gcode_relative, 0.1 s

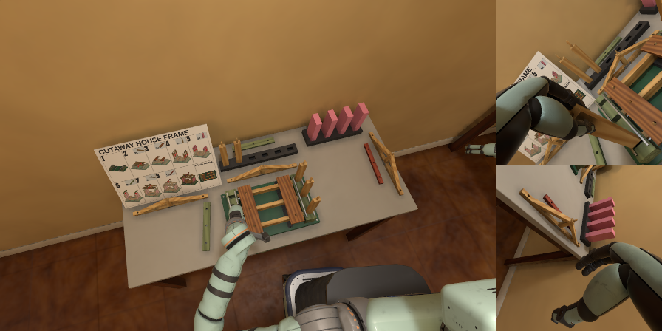R 539 -514 195, 36 -14 -92, 35 94 -1, 61, tips 13 3 104, 18 76 105, 3 76 105. L 342 407 250, 2 1 -100, -99 -14 -3, 8, tips 13 -31 105, 18 -52 106, 3 -51 106. Base. Camera 104 376 1175, 42 -2 -91, -7 -100 -2

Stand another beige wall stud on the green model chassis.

T2 G91 G1 X-0.4 Y-0.7 Z-2.9 A0.0 B0.0 C0.0 S0.0
